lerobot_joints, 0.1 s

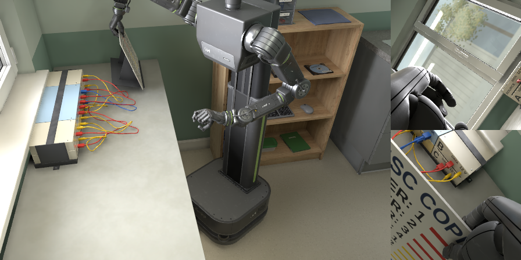R joints 126 24 102 104 -103 -61 -104, 232 -599 1057, -35 13 -93, 87 -32 -37, 0, tips 13 34 104, 18 44 106, 3 42 105, -11 41 101, -23 40 91. L joints -44 8 -6 128 -54 22 42, 338 105 934, 83 -27 -49, -37 40 -84, 13, tips 14 -21 90, 14 -57 92, 5 -36 62, -8 -34 56, -18 -33 50. Torso joints 784. Base. Camera 1077 945 1783, -52 -59 -62, -75 66 1
{"right_j1.pos": 126.4, "right_j2.pos": 23.6, "right_j3.pos": 102.3, "right_j4.pos": 104.3, "right_j5.pos": -102.7, "right_j6.pos": -60.9, "right_j7.pos": -103.8, "right_grip.pos": 0, "right_thumb_x.pos": 13.2, "right_thumb_y.pos": 34.1, "right_thumb_z.pos": 104.1, "right_index_x.pos": 18.0, "right_index_y.pos": 43.8, "right_index_z.pos": 105.5, "right_middle_x.pos": 2.6, "right_middle_y.pos": 42.1, "right_middle_z.pos": 104.9, "right_ring_x.pos": -10.5, "right_ring_y.pos": 41.0, "right_ring_z.pos": 100.7, "right_little_x.pos": -22.5, "right_little_y.pos": 40.2, "right_little_z.pos": 91.2, "left_j1.pos": -44.2, "left_j2.pos": 7.6, "left_j3.pos": -5.5, "left_j4.pos": 128.1, "left_j5.pos": -53.8, "left_j6.pos": 22.4, "left_j7.pos": 41.8, "left_grip.pos": 16, "left_thumb_x.pos": 14.2, "left_thumb_y.pos": -21.4, "left_thumb_z.pos": 90.3, "left_index_x.pos": 14.2, "left_index_y.pos": -57.4, "left_index_z.pos": 91.6, "left_middle_x.pos": 4.8, "left_middle_y.pos": -36.1, "left_middle_z.pos": 62.0, "left_ring_x.pos": -8.3, "left_ring_y.pos": -33.7, "left_ring_z.pos": 55.8, "left_little_x.pos": -17.8, "left_little_y.pos": -33.0, "left_little_z.pos": 50.2, "t1.pos": 783.8, "forward.pos": 0.0, "left.pos": 0.0, "turn_left.pos": 0.0}

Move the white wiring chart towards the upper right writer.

{"right_j1.pos": 125.0, "right_j2.pos": 24.8, "right_j3.pos": 104.4, "right_j4.pos": 104.2, "right_j5.pos": -100.9, "right_j6.pos": -59.3, "right_j7.pos": -104.8, "right_grip.pos": 0, "right_thumb_x.pos": 17.3, "right_thumb_y.pos": 74.8, "right_thumb_z.pos": 75.0, "right_index_x.pos": 14.9, "right_index_y.pos": 17.5, "right_index_z.pos": 89.1, "right_middle_x.pos": 4.1, "right_middle_y.pos": 29.9, "right_middle_z.pos": 97.9, "right_ring_x.pos": -9.5, "right_ring_y.pos": 39.5, "right_ring_z.pos": 99.7, "right_little_x.pos": -22.5, "right_little_y.pos": 40.3, "right_little_z.pos": 91.2, "left_j1.pos": -44.2, "left_j2.pos": 7.5, "left_j3.pos": -5.4, "left_j4.pos": 128.1, "left_j5.pos": -53.8, "left_j6.pos": 22.5, "left_j7.pos": 41.8, "left_grip.pos": 16, "left_thumb_x.pos": 14.1, "left_thumb_y.pos": -21.1, "left_thumb_z.pos": 90.7, "left_index_x.pos": 14.3, "left_index_y.pos": -57.4, "left_index_z.pos": 91.4, "left_middle_x.pos": 4.8, "left_middle_y.pos": -36.2, "left_middle_z.pos": 62.2, "left_ring_x.pos": -8.4, "left_ring_y.pos": -33.8, "left_ring_z.pos": 55.7, "left_little_x.pos": -17.7, "left_little_y.pos": -33.0, "left_little_z.pos": 50.3, "t1.pos": 784.0, "forward.pos": 0.0, "left.pos": 0.0, "turn_left.pos": 0.0}
